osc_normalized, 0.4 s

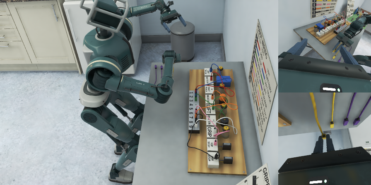R 367 228 66, 3 69 -73, -100 -4 -9, 12. L 391 377 225, 53 -76 -39, -82 -57 1, 110. Base. Camera 474 -1379 1293, -16 72 -67, 99 12 -11

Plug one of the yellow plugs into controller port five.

[0.141, -0.401, 0.383, -0.327, -0.302, 0.322, 1.00, 0.000, 0.000, 0.000, 0.000, 0.000, 0.000, -1.00, 0.000, 0.000, 0.000]
